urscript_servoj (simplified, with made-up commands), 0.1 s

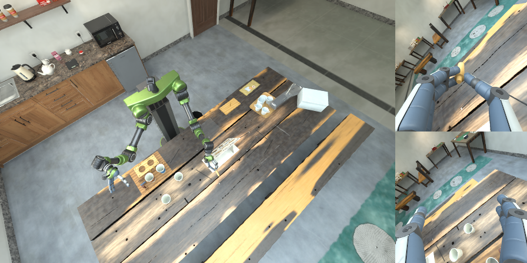R joints 58 71 88 78 -95 107, 578 -656 675, 84 -20 -51, -42 -83 -37, 126, tips 0 -75 146, 12 74 147, -12 74 147. L joints -13 46 77 23 -88 40, 843 13 317, 89 -12 -44, -41 -63 -66, 5, tips 0 12 144, 12 -10 146, -12 -11 146. Torso joints 581. Base. Camera 1108 -285 1850, -39 24 -89, 63 78 -6
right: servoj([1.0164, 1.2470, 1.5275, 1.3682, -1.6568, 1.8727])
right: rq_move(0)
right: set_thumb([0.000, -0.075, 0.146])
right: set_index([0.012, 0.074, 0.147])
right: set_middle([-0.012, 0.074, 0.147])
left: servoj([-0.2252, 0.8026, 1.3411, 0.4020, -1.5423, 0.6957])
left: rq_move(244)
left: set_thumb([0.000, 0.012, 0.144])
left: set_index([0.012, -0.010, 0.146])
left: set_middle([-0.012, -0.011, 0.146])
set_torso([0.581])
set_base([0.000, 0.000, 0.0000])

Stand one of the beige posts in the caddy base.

left: servoj([-0.1060, 0.8184, 1.2804, 0.3402, -1.4822, 0.3493])
left: rq_move(255)
left: set_thumb([0.000, -0.009, 0.133])
left: set_index([0.012, 0.007, 0.138])
left: set_middle([-0.012, 0.007, 0.138])
set_base([0.000, 0.000, -0.0001])
